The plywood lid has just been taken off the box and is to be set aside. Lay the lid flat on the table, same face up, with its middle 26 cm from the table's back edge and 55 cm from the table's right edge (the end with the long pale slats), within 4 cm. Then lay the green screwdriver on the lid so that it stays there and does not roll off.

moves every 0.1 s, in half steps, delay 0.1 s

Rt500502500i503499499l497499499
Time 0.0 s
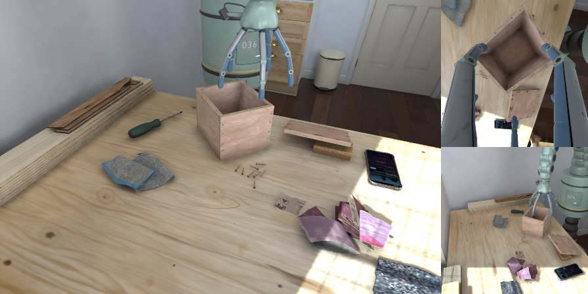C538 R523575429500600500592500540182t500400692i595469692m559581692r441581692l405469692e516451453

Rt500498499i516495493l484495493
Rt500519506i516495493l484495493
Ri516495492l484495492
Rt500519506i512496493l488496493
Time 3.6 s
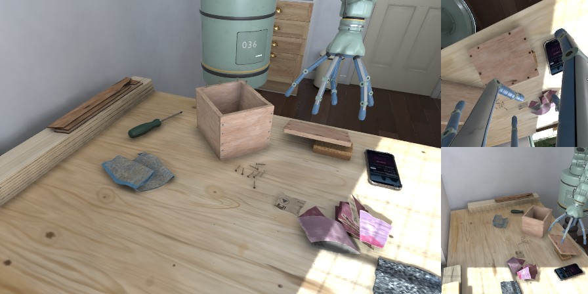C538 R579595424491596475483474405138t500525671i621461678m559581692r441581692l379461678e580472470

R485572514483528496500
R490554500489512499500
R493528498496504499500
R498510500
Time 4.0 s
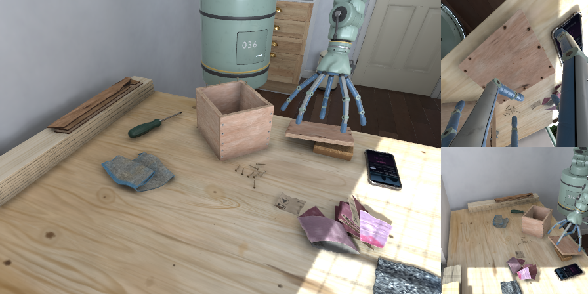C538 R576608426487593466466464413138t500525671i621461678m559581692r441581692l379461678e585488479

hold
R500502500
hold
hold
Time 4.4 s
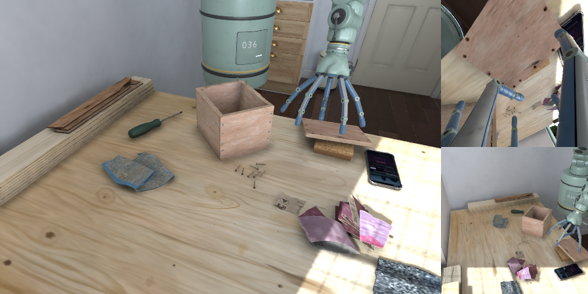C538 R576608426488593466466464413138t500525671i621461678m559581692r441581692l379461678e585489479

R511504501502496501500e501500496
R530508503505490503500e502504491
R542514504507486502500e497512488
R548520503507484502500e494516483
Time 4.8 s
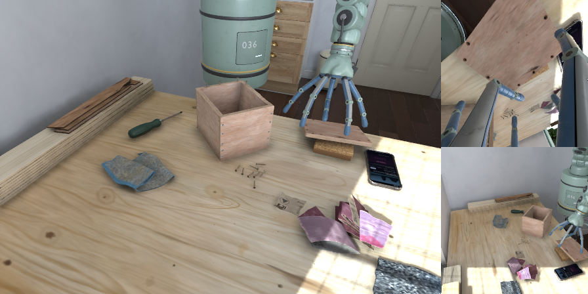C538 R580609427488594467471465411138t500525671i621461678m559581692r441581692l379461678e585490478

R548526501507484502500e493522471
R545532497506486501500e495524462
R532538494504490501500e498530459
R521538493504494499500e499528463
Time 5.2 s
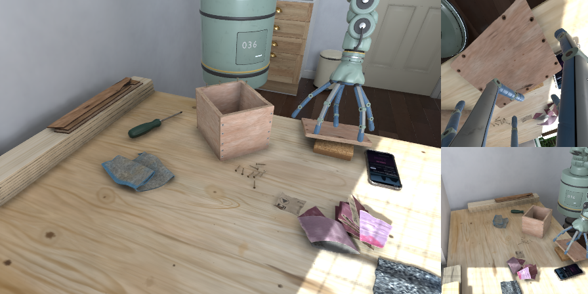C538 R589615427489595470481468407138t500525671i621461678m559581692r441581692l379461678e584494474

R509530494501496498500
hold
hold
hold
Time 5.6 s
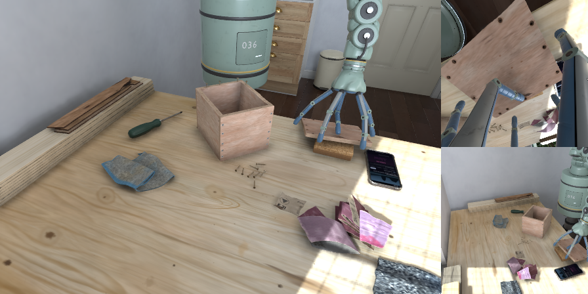C538 R591620426490595470483468407138t500525671i621461678m559581692r441581692l379461678e584499469

hold
Ri490503506l510503506
Ri485505509l515505509
Ri484505508l516505508
Ri484505508l516505508
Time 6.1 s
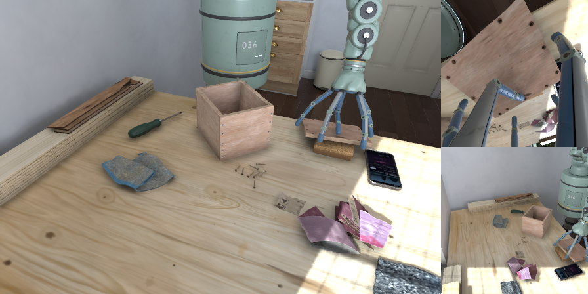C538 R591620426490595470483469407138t500525671i612464684m559581692r441581692l388464684e584498469

Ri484505507l516505507
Ri484505506l516505506
Ri484505506l516505506
Rt500501499
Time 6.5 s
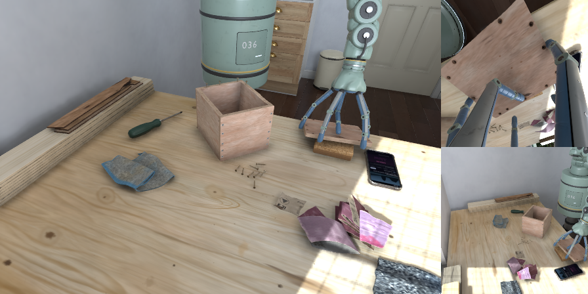C538 R591619426490595470483469407138t500525671i603467688m559581692r441581692l398467689e584498469

Rt500501498
hold
hold
R500492500
R500482498e515482502
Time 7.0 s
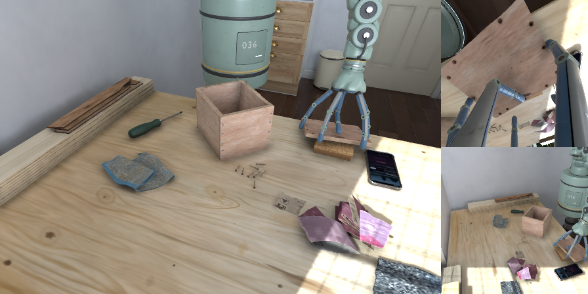C538 R591619426490595470483469407138t500526669i603467688m559581692r441581692l398467689e584498469

R501464494e523466501
R500452490500500502500e519454502
R501452487
R499464488
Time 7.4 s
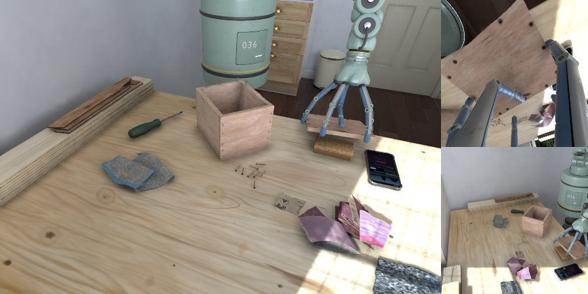C538 R591612425490595470483469407138t500526669i603467688m559581692r441581692l398467689e587492470

R500478492
hold
R500498500
hold
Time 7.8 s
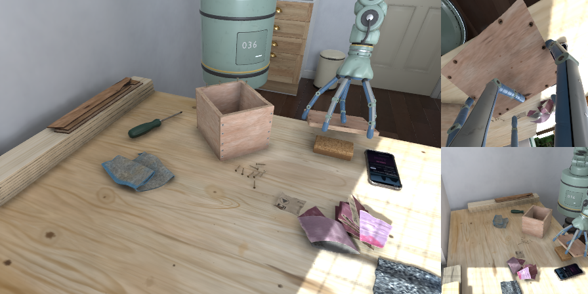C538 R591608423490595470483469407138t500526669i603467688m559581692r441581692l398467689e587488470

hold
R496494476
R489490449501500498500
R476484419
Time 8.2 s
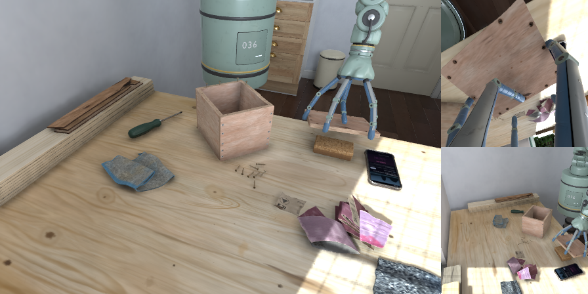C538 R590608420489595470483468407138t500526669i603467688m559581692r441581692l398467689e586488468

R465480401499498496500
R451476393499498494500
R435480397
R425480403499500496500
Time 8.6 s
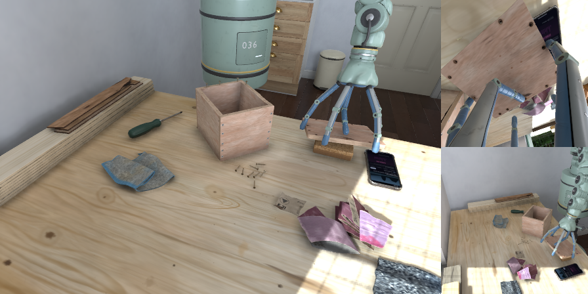C538 R582604400492595471483470406138t500526669i603467688m559581692r441581692l398467689e575487453

R416482410497500497500
R408482418495502497500
R403482423
R400484428496502499500
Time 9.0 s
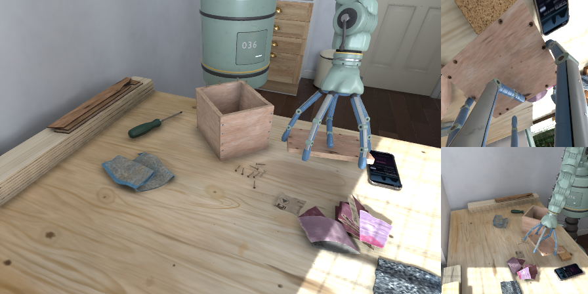C538 R564600382493595470481469407138t500526669i603467688m559581692r441581692l398467689e559486439

R395486433
R392488438496504501500
R391490442496504501500
R390490445
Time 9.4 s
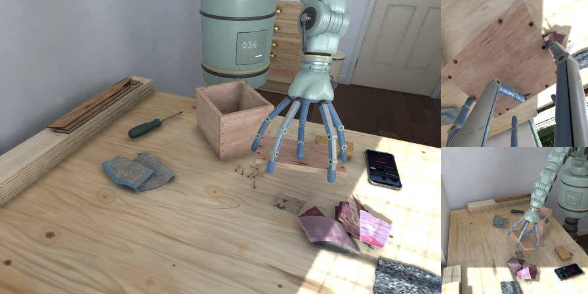C538 R542598368493595468480467408138t500526669i603467688m559581692r441581692l398467689e542486430

R390490445496504499500
R388492447496504501500
R387492450496504501500
R389492449494504501500
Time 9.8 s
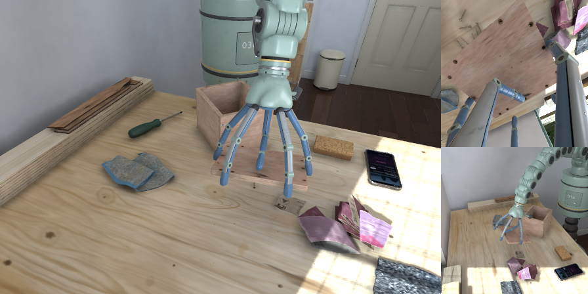C538 R519596356492594467478466409138t500526669i603467688m559581692r441581692l398467689e524489424

R389494449494506501500
R394494454
R404494454494504501500
R422494461494504501500
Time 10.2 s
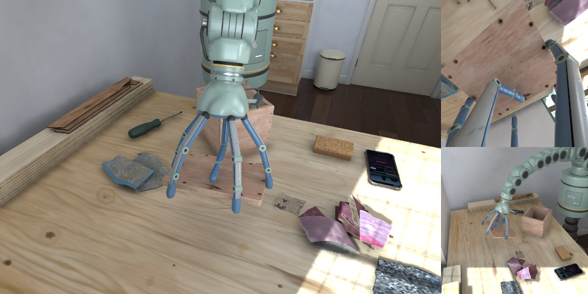C538 R496595346491593465475464410138t500526669i603467688m559581692r441581692l398467689e509497421

R444500473
R467500483
hold
hold
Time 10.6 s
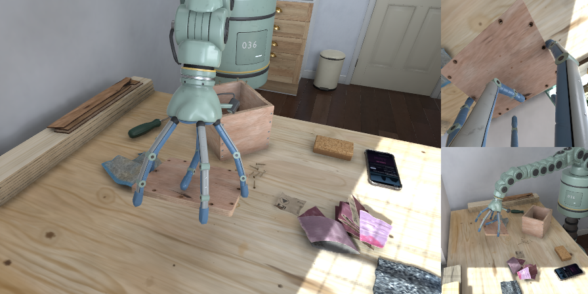C538 R486594341490593464474463411139t500526669i603467688m559581692r441581692l398467689e501511420

R500500500499500502500
hold
hold
R502500501
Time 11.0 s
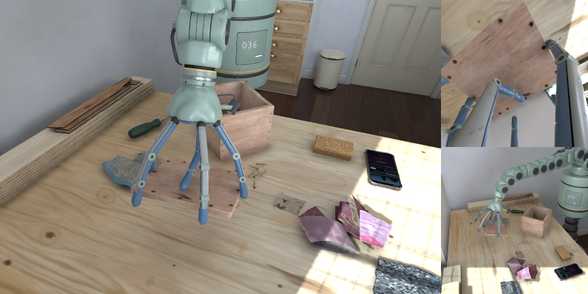C538 R486594340489592463474461411139t500526669i603467688m559581692r441581692l398467689e502509420

R502512501e504512499
R500528502e504528499
R500546502e502544500
R500552500e500554500
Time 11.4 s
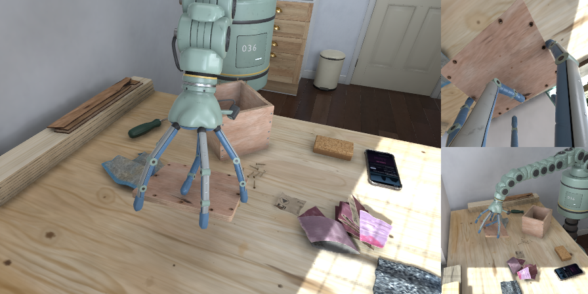C538 R486599340489592463474461411138t500526669i603467688m559581692r441581692l398467689e502512420

R500556502e500560500
R500550500e500554500
R500538498e500540500
R500522498e500522500
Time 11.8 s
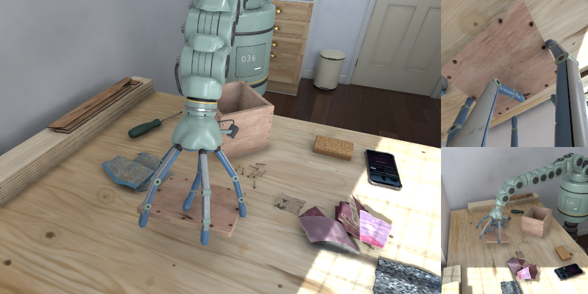C538 R486610341489592463474462411138t500526669i603467688m559581692r441581692l398467689e502524420

hold
hold
hold
hold
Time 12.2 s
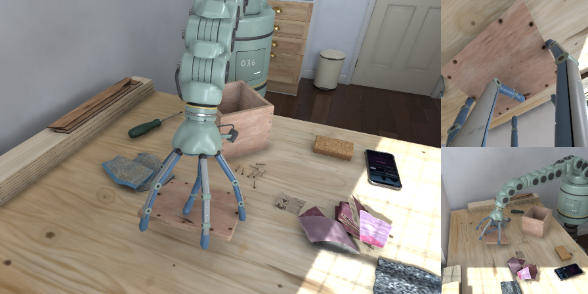C538 R486612340489592463474461411138t500526669i603467688m559581692r441581692l398467689e502526420

hold
R499516494496500501500
R497532488490500502500
R494544483486500503500
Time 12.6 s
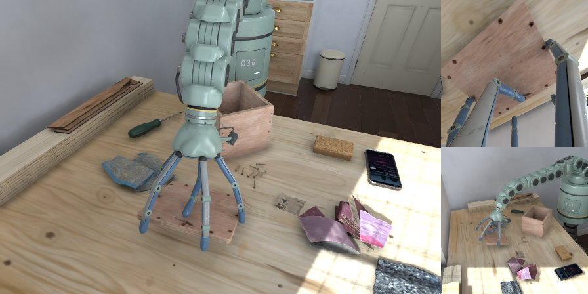C538 R486614340489592461474460412138t500526669i603467688m559581692r441581692l398467689e502527420

R492540477483500504500
R489528466477500506500
R489512457473500507500
R487502456471500509500
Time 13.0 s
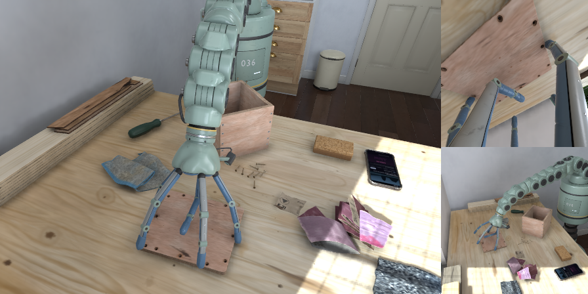C538 R484621333486585450476448418138t500526669i602467689m559581692r441581692l399467689e503534421

R487502454471500509500
R490502459475500508500
R490502469479500505500
R494502483486500503500
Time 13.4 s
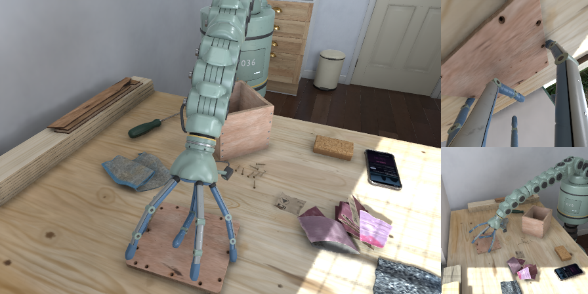C538 R481620324482575436479434428138t500526669i602467689m559581692r441581692l399467689e504539422

hold
hold
hold
Ri516495492m498497500r502497500l484495492
Rm490486505r510486505
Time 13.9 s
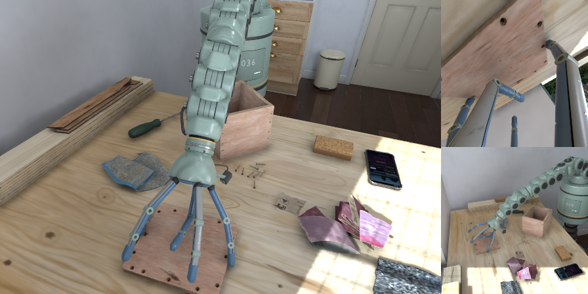C538 R481620323481572433480431431138t500526669i602467689m559581692r441581692l399467689e505540422

Ri516495492m490486505r510486505l484495492
R500500500i510497493m490486504r510486504l489496492
Ri503499497m490486503r510486503l496499497
Ri500500499m491488502r509488502l499500499
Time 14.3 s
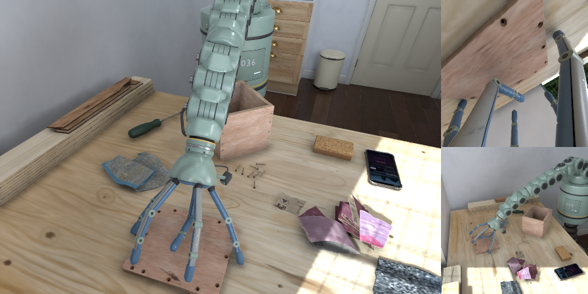C538 R481620323481572433480430431114t500526669i620461680m548566696r452566696l381461680e505541422

Rm492490501r507490501l502501501
Rt500499502m495493500r505493500
Rm496495499r504495499
Rt500499502m496495499r504495499
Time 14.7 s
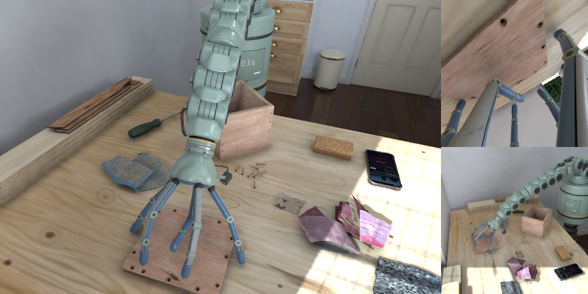C538 R481620323481572433480430431089t500526670i620461679m537551698r463551698l381461679e505541422

Rt500499501m497495499r503495499
Rm496495499r504495499
Rm497495498r503495498
R499490506t500499501m499498499r501498499
R498470517502500500500m499498499r501498499
R491454539508496500500t500499501m498497499r502497499
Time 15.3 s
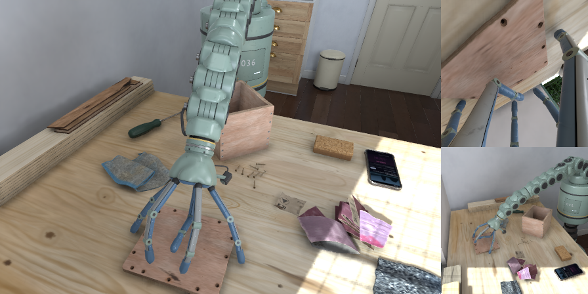C538 R481619323481571433480430432075t500524672i620461679m531543696r469543696l381461679e505539422

R477446563514494499500
R461450584522490497500m498497499r502497499
R448460597530486495500m498498499r502497499
R436472607534482496500m498498499
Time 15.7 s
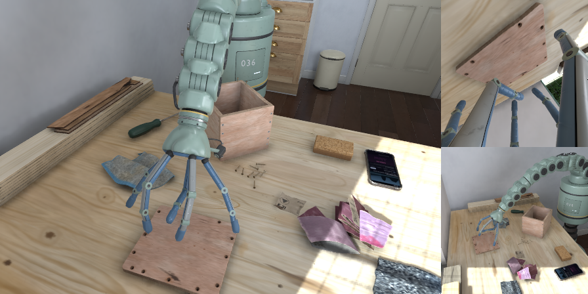C538 R477610335484576437482435426069t500524673i620461679m529540694r471540695l381461679e498517424

R435484611534478496500m498498499r502498499
R437492612534476496500m498498499r502498499
R441492609532472496500m498498499
R445492612530468497500m498498499r502498499
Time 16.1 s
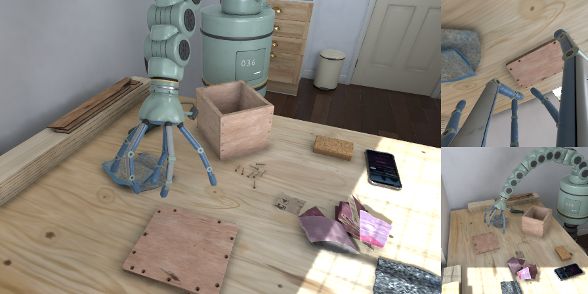C538 R465606359492588453493453412064t500524673i620461679m527537693r473537693l381461679e483502433

R451494617529464499500m498498499
R453494619527462500500r501498499
R457498620527460502500r501498499
R459496619525458502500
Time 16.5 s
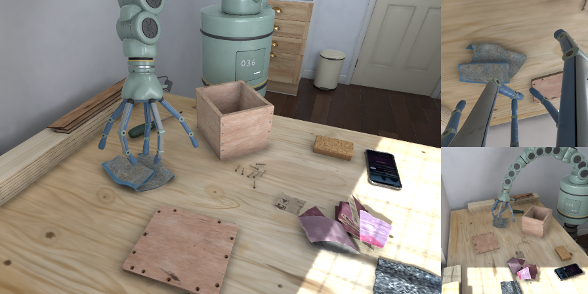C538 R454605384501595469515469406060t500524673i620461679m525535692r475535692l381461679e470493441

R460498623523458502500
R462500621522456505500
R462502621522456507500
R464506620522456507500
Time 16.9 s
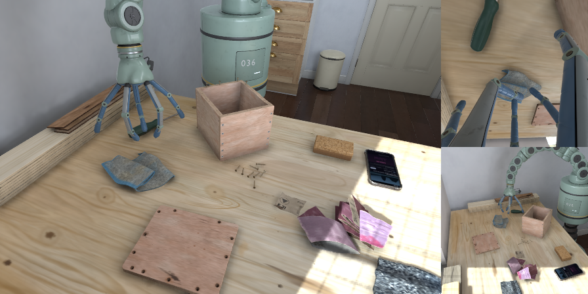C538 R446605409505599484543483411059t500524673i620461679m525534692r476534691l381461679e462487450

R465512616518458508500e471492540
R471522598516464508500e477502532
R484530568512474505500
R487528538509486504500
